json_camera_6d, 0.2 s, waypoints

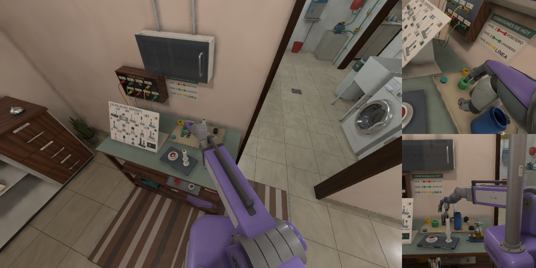R -102 -10 936, -26 50 82, -27 -86 44, 46, tips 15 16 122, 24 77 123, 6 77 123, -8 31 78, -18 32 70. Base. Head 4 49. Camera 864, 0 -66 -76
{"arm": {"position": [-0.102, -0.010, 0.936], "rotation": [-0.926, 0.107, -0.363, -0.270, -0.859, 0.436], "gripper": 0.046, "thumb": [0.015, 0.016, 0.122], "index": [0.024, 0.077, 0.123], "middle": [0.006, 0.077, 0.123], "ring": [-0.008, 0.031, 0.078], "little": [-0.018, 0.032, 0.070]}, "base": [0.000, 0.000, 0.000], "head": [0.068, 0.856]}

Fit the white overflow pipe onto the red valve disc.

{"arm": {"position": [-0.075, -0.042, 0.939], "rotation": [-0.947, -0.040, -0.317, -0.137, -0.846, 0.515], "gripper": 0.041, "thumb": [0.015, 0.018, 0.122], "index": [0.024, 0.076, 0.123], "middle": [0.006, 0.075, 0.123], "ring": [-0.008, 0.031, 0.077], "little": [-0.018, 0.032, 0.070]}, "base": [0.000, 0.001, 0.000], "head": [0.067, 0.856]}
